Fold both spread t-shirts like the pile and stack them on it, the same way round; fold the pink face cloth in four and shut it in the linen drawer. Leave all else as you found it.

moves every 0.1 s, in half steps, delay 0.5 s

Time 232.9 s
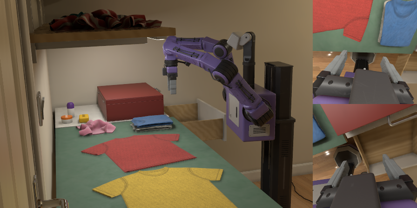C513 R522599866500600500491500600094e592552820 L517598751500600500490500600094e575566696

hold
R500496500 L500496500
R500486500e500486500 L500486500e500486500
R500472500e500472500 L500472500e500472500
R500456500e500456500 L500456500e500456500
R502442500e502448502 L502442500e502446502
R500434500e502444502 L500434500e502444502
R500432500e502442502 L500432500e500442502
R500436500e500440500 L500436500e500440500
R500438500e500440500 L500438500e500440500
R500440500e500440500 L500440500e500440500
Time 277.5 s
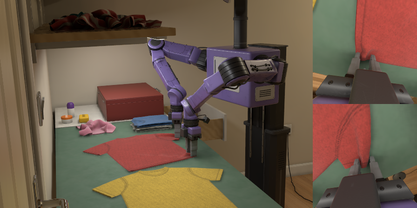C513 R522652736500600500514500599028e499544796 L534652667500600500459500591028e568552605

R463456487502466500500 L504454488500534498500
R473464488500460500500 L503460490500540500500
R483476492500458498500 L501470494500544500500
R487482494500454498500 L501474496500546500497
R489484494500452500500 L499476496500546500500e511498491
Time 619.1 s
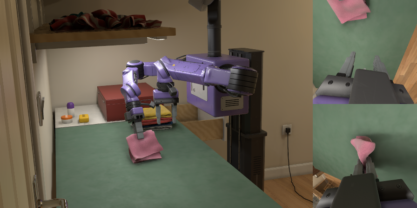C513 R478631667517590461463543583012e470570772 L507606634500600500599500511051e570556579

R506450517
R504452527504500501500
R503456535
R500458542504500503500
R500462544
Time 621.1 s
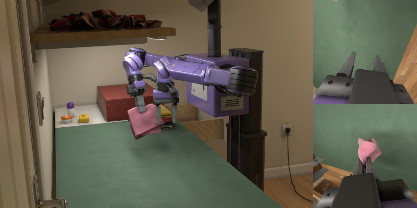C513 R480605678515593465463538585012e473554781 L507606634500600500599500511051e570556579

B459500500
B449500500
B444500500
B446500500
B453500500
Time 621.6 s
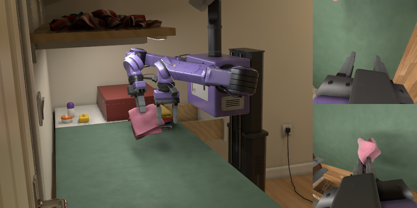C513 R482606678516592465463538585012e474554781 L509606635500600500599500511051e572556579

B466500500
B481500499
B494500496
B497500487
B495500474
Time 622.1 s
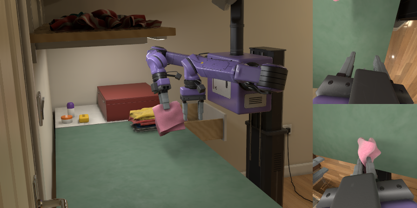C513 R510605687515593465463538585012e499554789 L536606643500600500599500511051e596556586

R501498504 B491500460
L505496507 B488501449
B485501439
B483501432
R498502502 B482501427
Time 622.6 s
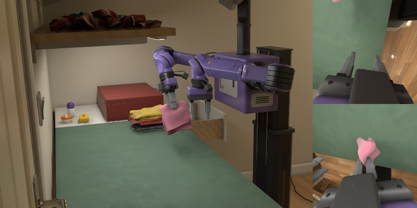C513 R515605691514593465465538586012e510554793 L541606646500600500600500509051e604556589

R502500502 L500500500 B482501423
B481501422
B481501424
B483501429
B485501435
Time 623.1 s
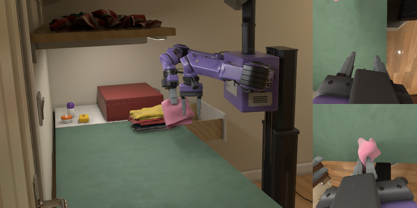C513 R519605717506593463486538592012e539554818 L533606668500600500599500485051e579556597

R498500498 B486501444
R498500498500502498500 B489501455
B492501467
R498500498 L500500498 B495500480
B498500491
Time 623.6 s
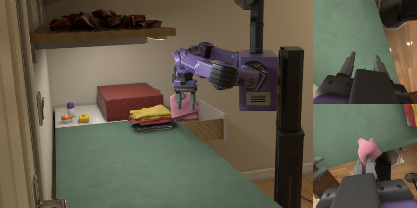C513 R529605742496593462509538592012e569554834 L530606691500600500592500461051e559556610

L499500496 B501500492
R498500498 B503500481
B505500467
R499500504 L501500504 B508500454
L501500506 B510500443
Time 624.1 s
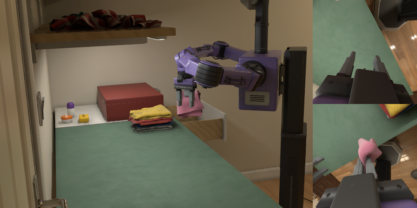C513 R536605754491593463522538590012e592554840 L531606703500600500586500449051e547556621

R499500504 B511500434
B511500428
B512499424
B513499422
R502500502500502500500 B513499423
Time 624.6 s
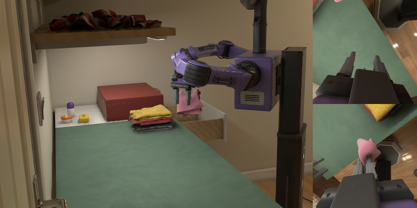C513 R538605768487593465533538586011e604554846 L526606718500600500579500438051e532556634

L500500502 B512499426
B511499431
R502498498 B510500440
B508500450
L498500498 B507500461
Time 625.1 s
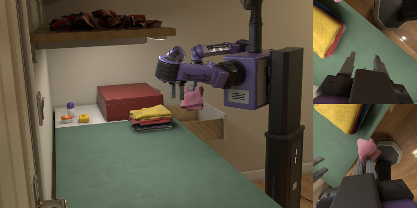C513 R547605793478593469554538576011e628554852 L523606748500600500561500421051e510556661

R498500498 B505500473
R498500498 L499500496 B502500487
R497500495 B505500497
R499498496 B516500501
L498500500 B531500501
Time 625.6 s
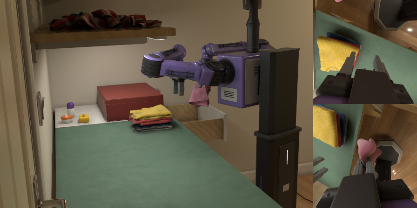C513 R560605813472593475569538561011e653554853 L526606775500600500542500409051e494556695

B544500500
B554500499
B559500499
B560500500
B557500500
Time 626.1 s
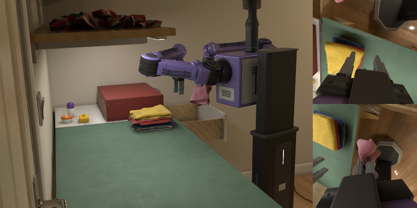C513 R560604818471593477571538559011e657554854 L525605781500600501539501408051e490556705

B550500500
B539500500
B525500500
B511500500
hold
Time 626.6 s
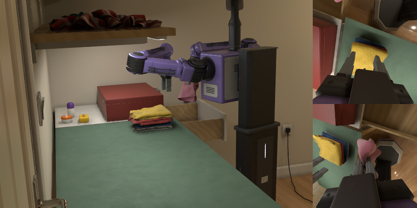C513 R543605844471593476571538559011e642554878 L509606807500600500539500408051e475556728

hold
hold
hold
hold
hold
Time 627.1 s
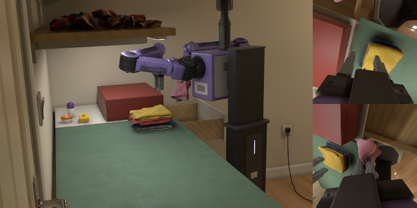C513 R535605857471593476572538559011e632554893 L500606819500600500538500408051e465556743

hold
hold
hold
hold
hold
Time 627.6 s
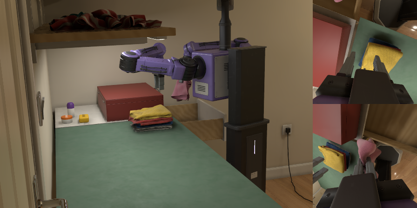C513 R535605857471593476571538559011e632554892 L501606819500600500539500408051e465556743

hold
hold
hold
R496504518500506500500
R491510537498510502500
R487516553498512502500
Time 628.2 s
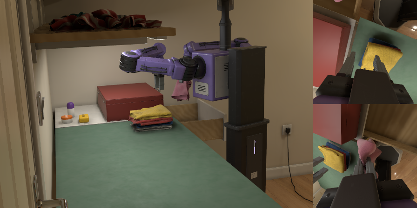C513 R535605857471593476571538559011e632554892 L501606819500600500539500408051e465556743

R484520558497514504500
R482524560497516504500e503522505
R482526560497516504500e503526505
R482530558497516504500e501526504
R482532558499518504500e497526504
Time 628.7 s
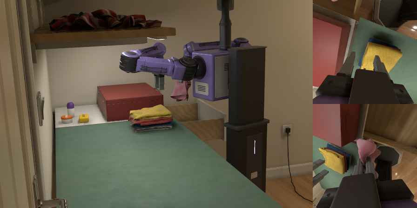C513 R534606861470592476573538557011e633555893 L501606819500600500539500408051e465556743

R482536554499518504500e495524503
R481540550497518504500
R481546548497518504500
R482550546497518506500
R480556544499518506500
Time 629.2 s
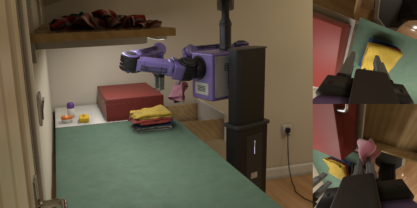C513 R531611871466591478577541549011e633558893 L501606819500600500539500408051e465556743

R480560542497518508500
R480566540497516508500e494540501
R481570536497516508500e494544499
R481572532497516506500e490542499
R480572526497518506500e492542497
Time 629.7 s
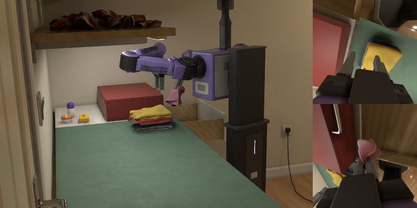C513 R527620881461590481581543540011e632563894 L501606819500600500539500408051e465556743

R481572518499516506500e488538496
R482570512499514508500
R483568506499512508500
R483568504497508508500
R484566500497506508500
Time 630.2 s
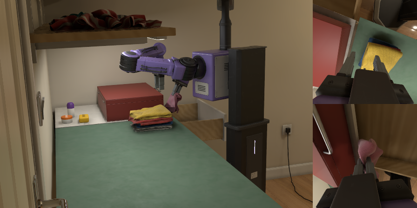C513 R523635889455588484583547529011e630572894 L501606819500600500539500408051e465556743

R486564502
R486562500499504506500e489542490
R486560498499504506500
R486558500499506508500
R488554498
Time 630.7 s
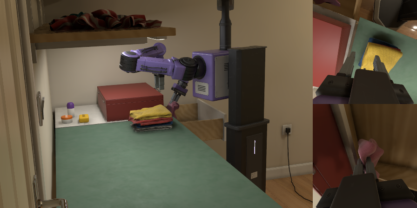C513 R519648891450586486583552523011e627579893 L501606819500600500539500408051e465556743

R492538499
hold
R498508500
R500502500498500502500
R500500500
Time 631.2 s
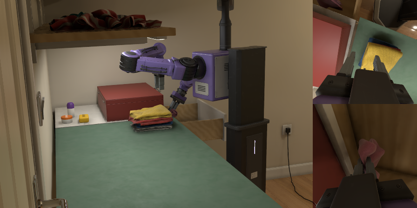C513 R516661891447584487581555521011e624587891 L501606819500600500539500408051e465556743

hold
hold
hold
hold
R508506501
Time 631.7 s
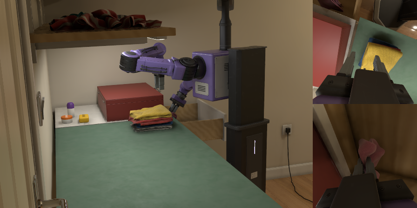C513 R516663891446583486581555521011e624588890 L501606819500600500539500408051e465556743

R516512504
R525518506
R529520508500500502500
R531522506
R531524506
R533524509e528516500
R533524509
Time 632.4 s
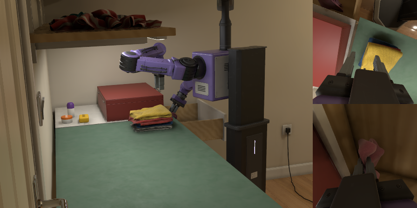C513 R517664891446583486581556520011e624589890 L501606819500600500539500408051e465556743

R535526509
R537528509500502500500
R537528509500502498500
R537528511
R535530509501500496500
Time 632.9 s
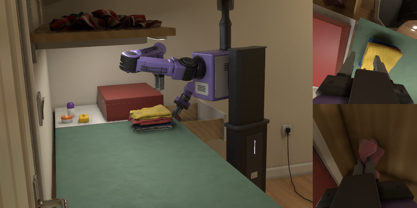C513 R523669893446583486580556521011e630591891 L501606819500600500539500408051e465556743

R535532509501500494500
R533534509
R531534508501502494500e511512495
R529534508501502492500e509514495
R529532508501502492500
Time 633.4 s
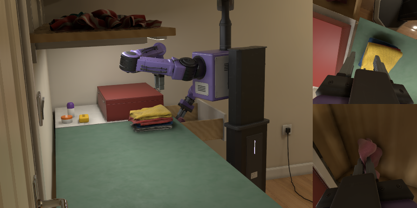C513 R530674894446583487581555521011e634592891 L501606819500600500539500408051e465556743

R527534506501500492500
R525534506501500492500
R522532505501500492500
R520530505503500492500
R514522504
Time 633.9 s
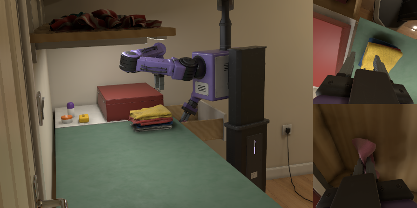C513 R536680896450585487583552521011e637594890 L501606819500600500539500408051e465556743

hold
R504504501501502496500
hold
hold
R500500500
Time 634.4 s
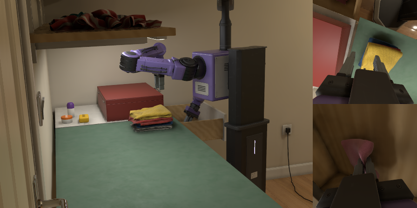C513 R541687897454588488585548522011e637596889 L501606819500600500539500408051e465556743

hold
R508498503501500496500
R516496504501500494500
R521494507501500492500
R525494508501500490500
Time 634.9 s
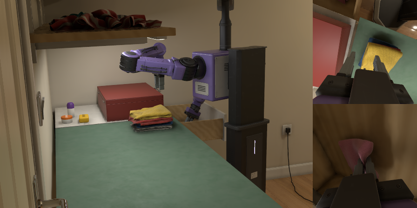C513 R542688897456589489586546522011e637596889 L501606819500600500539500408051e465556743

R527496508502500488500
R529498506502500486500
R527498506504500486500
R527500508504500486500e508492501
R527502508504500488500
R527504508504500488500
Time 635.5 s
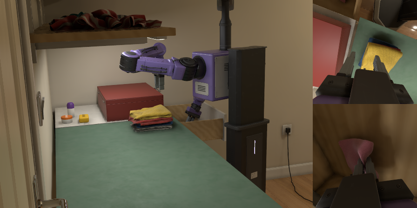C513 R545688898459590489588543522011e638594890 L501606819500600500539500408051e465556743

R525506508504500488500
R523506505502500488500
hold
hold
hold
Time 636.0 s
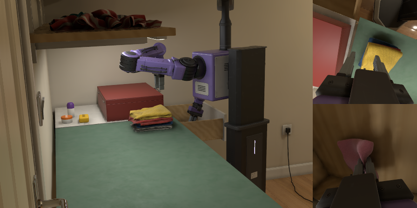C513 R550688900466594491591535523011e639592891 L501606819500600500539500408051e465556743

R502500500
hold
hold
R506510503503502496500
R510520503
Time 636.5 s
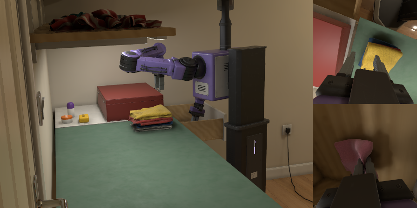C513 R554689900472596492593530524011e639591891 L501606819500600500539500408051e465556743

R512526504503502494500
R512524504503500494515
R512516504503500492500
R514506504504500488528
R516500504504500486500
R520498505504500484512
R522498505504500482500
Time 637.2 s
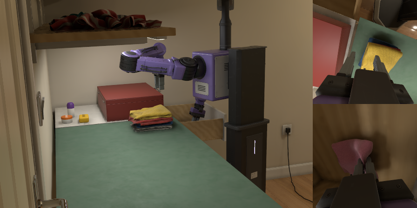C513 R556691901473596493593528523011e639592891 L501606819500600500539500408051e465556743

R520500505504500482500
R514498504504500486500
hold
hold
hold
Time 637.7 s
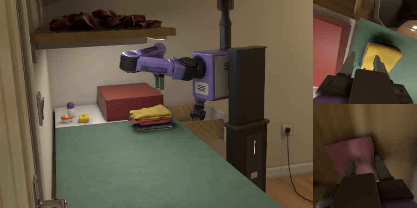C513 R559693902481598496595520524054e637591891 L501606819500600500539500408051e465556743

hold
R498480498e508494503
R498458498500500498500e511482506
R496436497501500496500e515470508
R496426497501500496497
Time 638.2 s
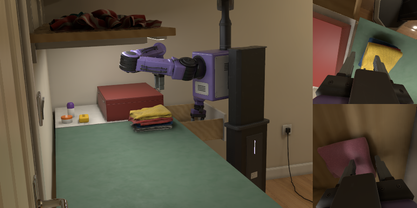C513 R561692902488599497596512524054e635590891 L501606819500600500539500408051e465556743

R496420497
R497414495501500496500
R499412494e515454508
R501410494501500496497e517454506
R501412492e520458505
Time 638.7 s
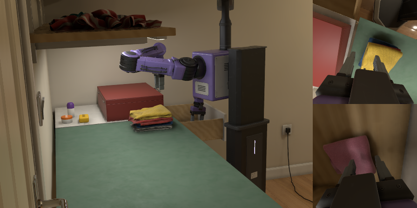C513 R561686902489599498596511525054e636587892 L501606819500600500539500408051e465556743

R503412492e522460503
R507416491
R511418491498500500496
R516424490
R517432490
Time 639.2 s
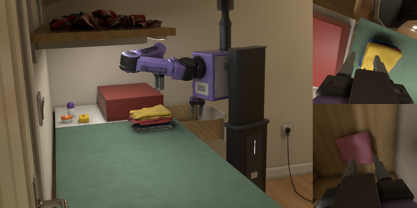C513 R560667901491600499597509525048e641576894 L501606819500600500539500408051e465556743

R513452494
hold
hold
hold
hold
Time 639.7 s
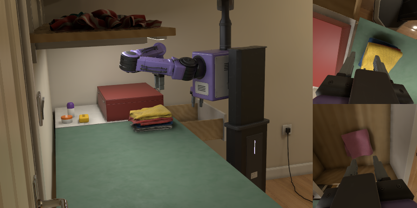C513 R562652899491600498597509524044e645570894 L501606819500600500539500408051e465556743

R520490501499500506496
R540482504496500512492e566508489
R558476506496500518500
R568474507495500520496
R570476508495500522500
R572478508495500522495
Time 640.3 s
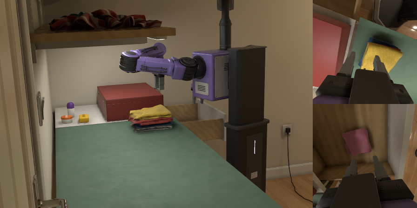C513 R563648899491600498597509525044e648566894 L501606819500600500539500408051e465556743

R572482508493500523500
R572486508493500523495
R574490508492500525500
R574494508492500527494
R574502506492500527500
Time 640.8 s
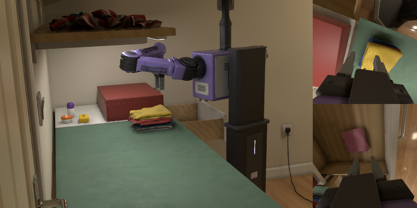C513 R574644900481598496595520524032e664568890 L501606819500600500539500408051e465556743

R574508506492498529495
R574516506492500529500
R574522508492500531496
R572528508492500531500
R568532507492500531495
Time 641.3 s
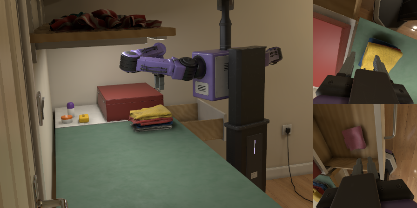C513 R588641901464593491590537523016e684570879 L501606819500600500539500408051e465556743

R562536507492500531500
R554538505492500529500
R548542503492500529500
R542546502494500527500
R536554501494500525500
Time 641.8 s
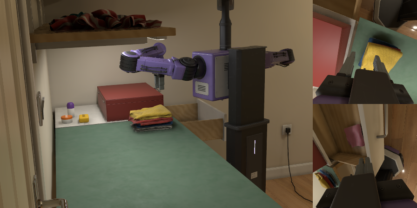C513 R604644903444582486579558520000e699572863 L501606819500600500539500408051e465556743

R532560500494500525500
R528566500495500523500
R526570500495500523500
R522572499495500522500
R516568498495502520500
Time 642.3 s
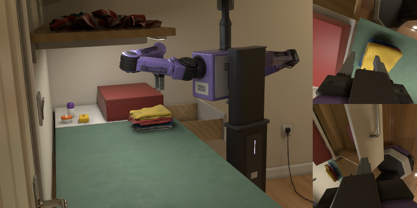C513 R613652904430569482567572517000e701573859 L501606819500600500539500408051e465556743

R510550499498502514500
hold
hold
hold
hold
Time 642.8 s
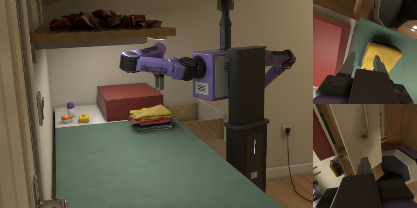C513 R619665903420556479554583514000e696574866 L501606819500600500539500408051e465556743

hold
R481506493497500504500
R463512487497500506500
R446518482497498508500
R438520481e473520522
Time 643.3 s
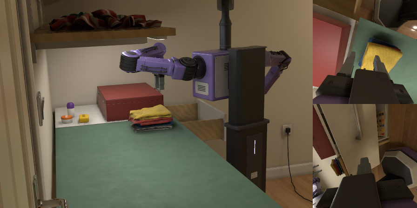C513 R620671903416551479549586513000e692576871 L501606819500600500539500408051e465556743

R436520483499500506500e473522520
R438518483499500506500e473522518
R444514484e471516522
R449512487e478512515
R457508488e482510512
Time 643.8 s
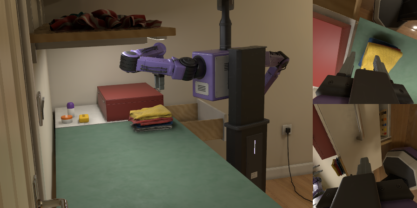C513 R613673901415548478546588512000e688578875 L501606819500600500539500408051e465556743

R467506491e487508508
R473502492e486504510
R477500493e491502507
R478500495
R479500493
